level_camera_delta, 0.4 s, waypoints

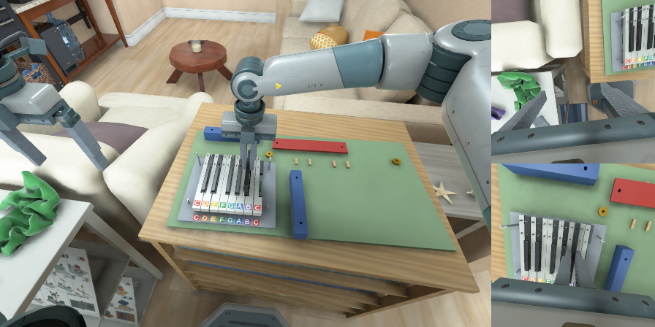R 8 495 407, -1 100 -3, 100 0 -9, 10. L -365 351 298, 0 100 0, 100 0 -9, 128. Base. Camera 587, 0 77 64, 100 0 0

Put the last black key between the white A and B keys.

R502502498500500500490 L500500500500500500500 B500500500
